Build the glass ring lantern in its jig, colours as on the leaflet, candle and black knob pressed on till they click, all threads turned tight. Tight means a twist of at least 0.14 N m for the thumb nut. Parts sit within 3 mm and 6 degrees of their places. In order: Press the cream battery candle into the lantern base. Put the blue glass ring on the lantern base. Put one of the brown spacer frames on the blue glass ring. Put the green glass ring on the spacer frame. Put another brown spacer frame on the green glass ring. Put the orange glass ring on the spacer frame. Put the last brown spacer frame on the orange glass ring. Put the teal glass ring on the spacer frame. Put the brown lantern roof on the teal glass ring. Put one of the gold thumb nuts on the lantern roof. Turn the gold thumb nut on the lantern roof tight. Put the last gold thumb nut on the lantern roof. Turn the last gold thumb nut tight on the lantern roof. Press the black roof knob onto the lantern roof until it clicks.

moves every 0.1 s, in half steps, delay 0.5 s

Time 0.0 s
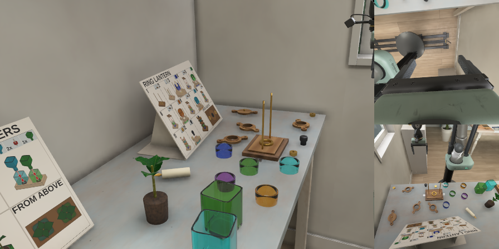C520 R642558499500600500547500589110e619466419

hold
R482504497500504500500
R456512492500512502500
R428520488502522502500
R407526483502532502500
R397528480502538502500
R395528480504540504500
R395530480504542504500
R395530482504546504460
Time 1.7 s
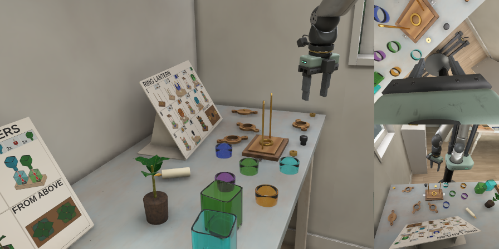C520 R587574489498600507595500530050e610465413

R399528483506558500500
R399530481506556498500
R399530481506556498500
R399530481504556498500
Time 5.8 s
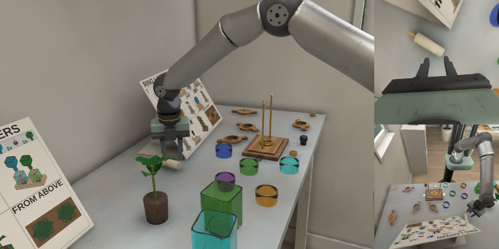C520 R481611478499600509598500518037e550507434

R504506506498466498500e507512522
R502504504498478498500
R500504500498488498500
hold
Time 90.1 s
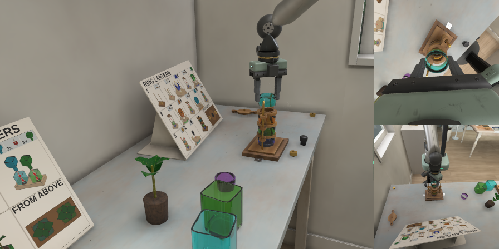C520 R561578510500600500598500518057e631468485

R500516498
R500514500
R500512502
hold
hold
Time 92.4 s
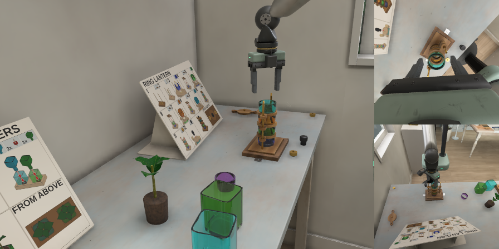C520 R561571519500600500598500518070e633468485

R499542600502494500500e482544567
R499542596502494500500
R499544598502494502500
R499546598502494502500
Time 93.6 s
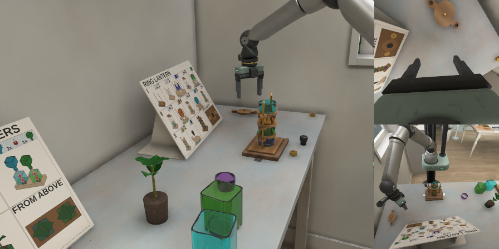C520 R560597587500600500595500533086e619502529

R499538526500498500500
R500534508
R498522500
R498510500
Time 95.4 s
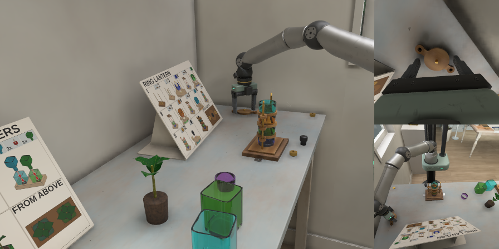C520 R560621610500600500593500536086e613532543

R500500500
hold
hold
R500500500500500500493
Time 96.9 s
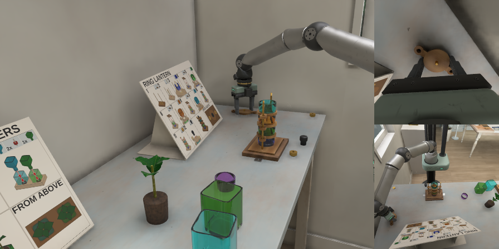C520 R560622610500600500593500536064e612532543

R503440418500466500500
R503446416498464498500
R499454418498464498500
R499458420498464500500
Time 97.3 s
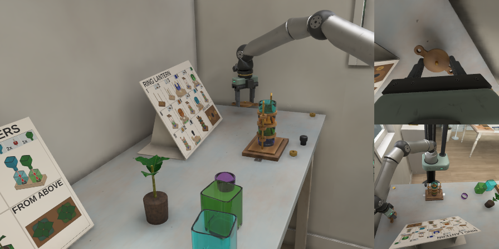C520 R560607603500600500588500547064e617515538

R501460420498464500500
R503462422500464500500e525454463
R501464422500464500500e525458465
R501466422498464500500
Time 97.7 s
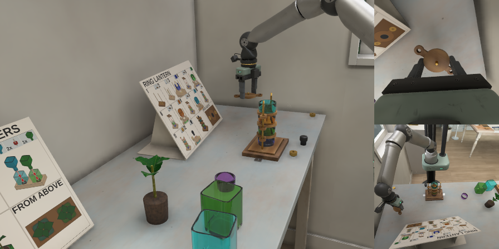C520 R560594585500600501572500569064e623498528

R501466422498464500500
R501466422500464498500
R501466420500466498500
R499468416498466500500
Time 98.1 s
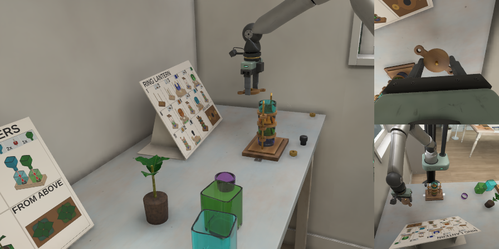C520 R560585568500600501551499586064e628487519

R501468412498464500500
R501468410500464500500
R501470406500466500500
R501472402498466500500
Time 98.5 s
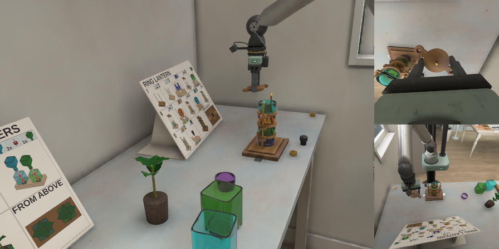C520 R561578550500600501525499597064e632478510

R501484406498470500500
R501498416498476500500
R500516446500486498500
R499526478500494500500e496506512
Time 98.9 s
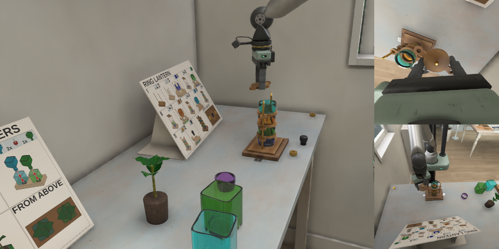C520 R561571531500600501498499600064e637471497

R500522496e497508518
R500510502e498504508
R500504500500500500500
R500502500
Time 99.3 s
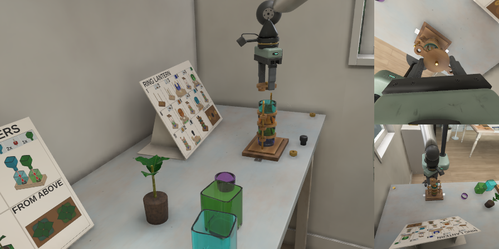C520 R561569511500600500478500598064e638468489

hold
hold
hold
R500512502
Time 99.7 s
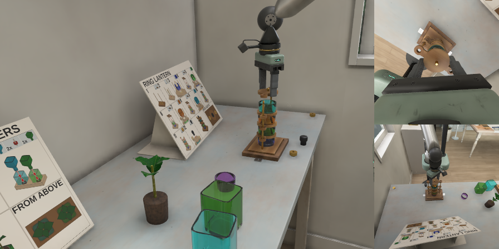C520 R561573510500600500476500597064e638469491

R500522502
R500526500
R500522498
R500520500
R500518502
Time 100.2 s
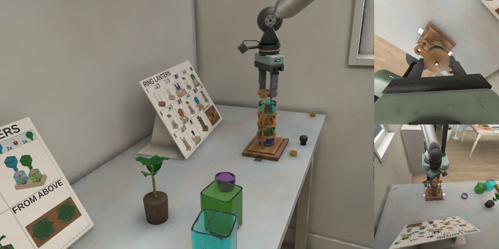C520 R561573510500600500476500597064e637469492

R500510500
hold
hold
R500502500500498500514
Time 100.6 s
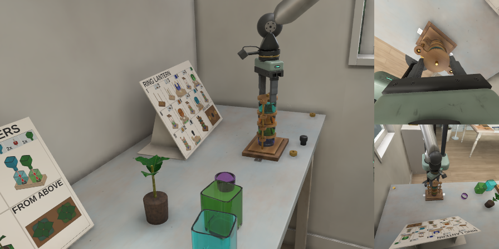C520 R561578510500600500476500597064e635470495

hold
hold
hold
hold
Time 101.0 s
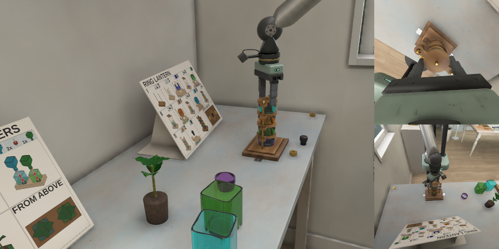C520 R561580510500600500477500597064e635471495

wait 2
R502472498500502500500
R506448494500504500467
R527452477500510500500
R547474458500514498500
R564504444500518498500
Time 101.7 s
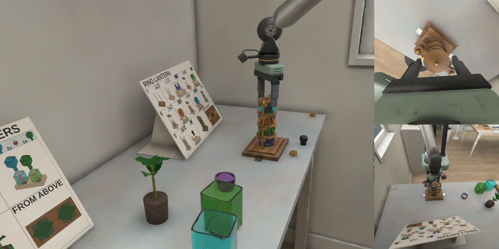C520 R561580510500600500476500597078e635471495

R566538440500522500500
R554568452498522500500
R537586467498520500500
R521600485500514500500
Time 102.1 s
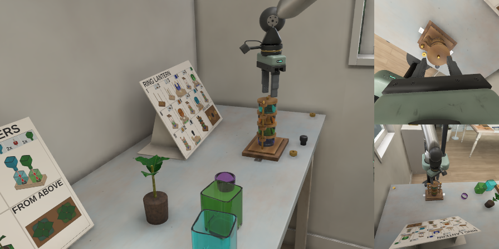C520 R565572507500600500481500598045e641466483

R508604492500508500500
R502606498
R500600500e425544571
R500578498
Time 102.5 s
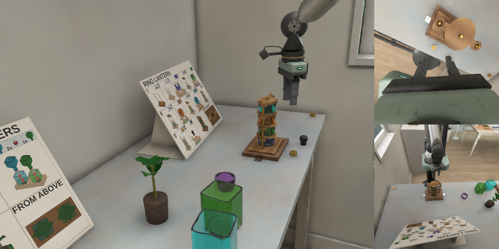C520 R578582496500600500497500600045e643464477

R500552500
R500526500
R500510502
R500504500
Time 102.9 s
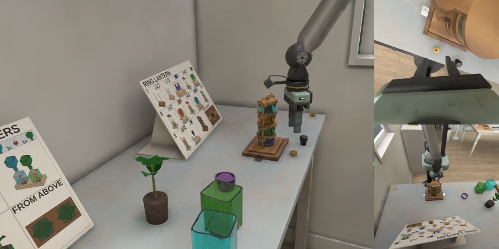C520 R580605494500600500502500600045e629472495

R500502500
hold
hold
R500516500500506500500
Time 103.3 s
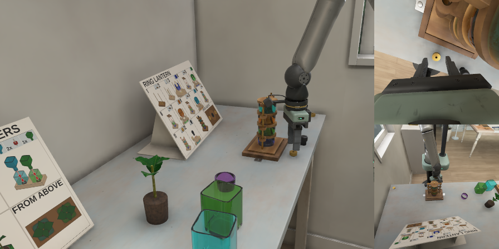C520 R580615494500600500502500600045e622476498

R500532498500512500500
R500530498
R500516500
R500508500
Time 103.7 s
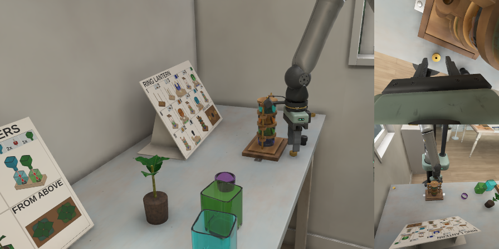C520 R580615494500600500502500600045e622476498

R500506500
R500504500
hold
hold
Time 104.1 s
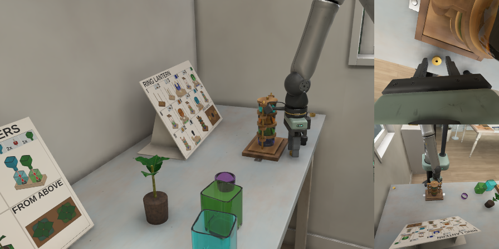C520 R580621494500600500507500600045e616479498

R500500500500500500473
hold
hold
hold
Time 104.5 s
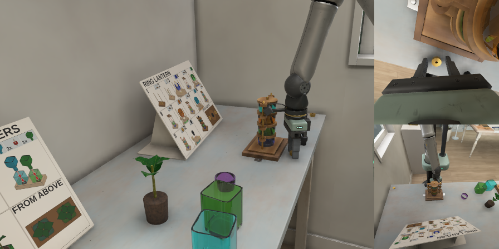C520 R580621494500600500507500600045e615479498

hold
R500500500500500500493
R500500500500500500504
hold
hold
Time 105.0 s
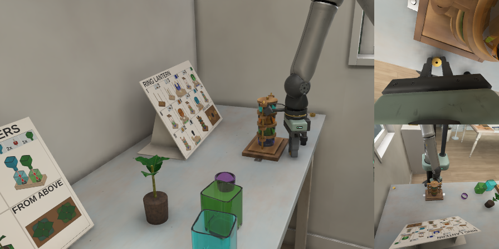C520 R580621494500600500507500600023e615479498

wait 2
R500480500
R500456500
R502432500
R500414500
R500404500
R498402500
R496414500500488500500
R492428502500472500500
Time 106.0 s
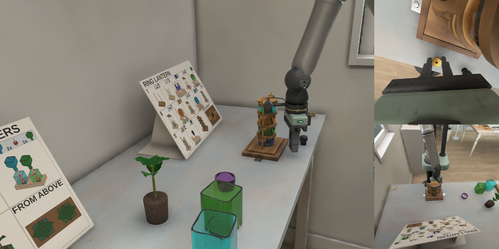C520 R580613494500600500507500600023e624475496

R482442503498454498500
R476452505500438498500
R474462507500430500500e510500504
R476466505500428500500
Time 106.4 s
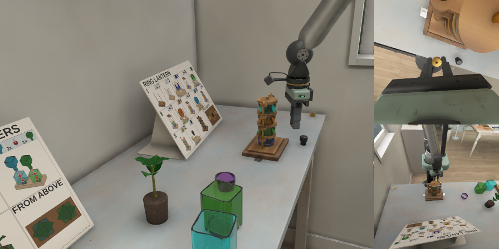C520 R580592494500600500504500600023e640466483

R478468507500430500500
R478470505500430500500
R478470505500428500500
R476472505500428500500
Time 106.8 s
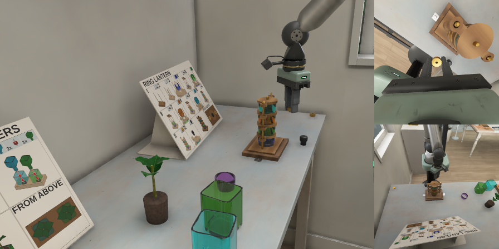C520 R575581495500600500461500592023e643465479

R478472505500428500500e503504526
R478472505500428500500e503506530
R476470505500430500500e503508534
R474470505500430500500e501510536
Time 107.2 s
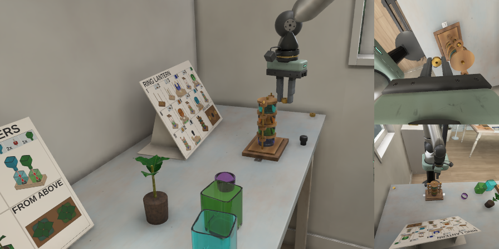C520 R570574496500600500419500559023e644465481

R474472507500430500500
R470474507498430500500
R466482507498432500500
R466496507500438500500
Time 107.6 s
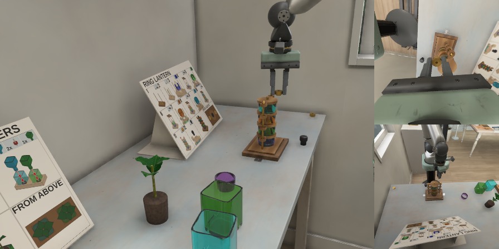C520 R565568497500600500400500508023e644467488

R478514505500454502500
R492528502500474502500
R500524500500488500500
R500512500
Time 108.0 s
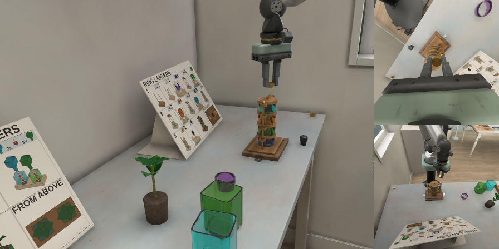C520 R558562499500600500410500456023e643471499

hold
R500502500
hold
hold
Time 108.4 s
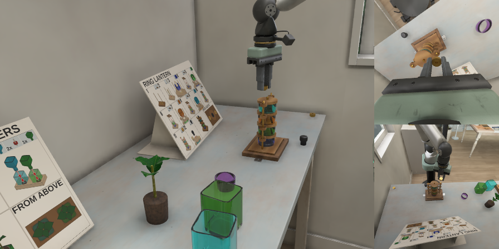C520 R556566499500600500423500436023e639474505

hold
hold
hold
hold
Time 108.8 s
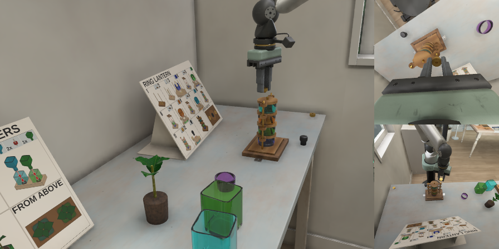C520 R556567499500600500423500436023e639475506

R500502500
R500506498
R500510498
R500512498
R500512500
R500510500
R502510500
R502512500502500502500
R500512500
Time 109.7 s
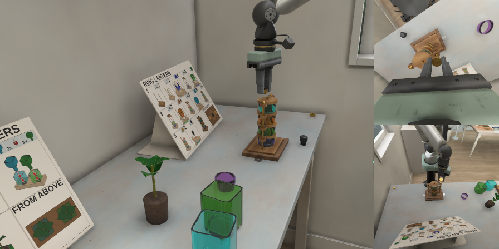C520 R556569499500600500423500436023e638475506

R498510500
R500510500
R500510500
R500510500
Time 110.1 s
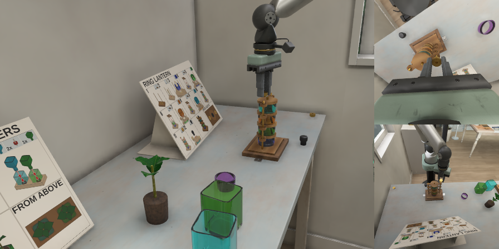C520 R556571499500600500423500436023e638475507

R500510500
R500508500
R500504500
R500500500
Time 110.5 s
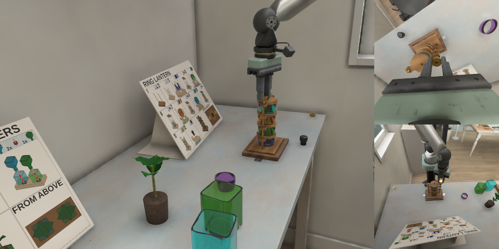C520 R556574499499600501423500436023e637476507

hold
hold
hold
hold
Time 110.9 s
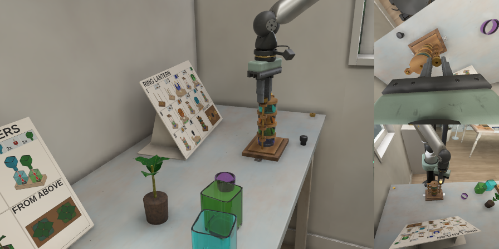C520 R556575499499600501423500436023e636476508

hold
R500500500500508500500
R500500498500546500500
R500500498500584500500
R500500498500602500500
R500500500500606500500
R500500500500606500500
R500500500500606500500
R502500500500604500500
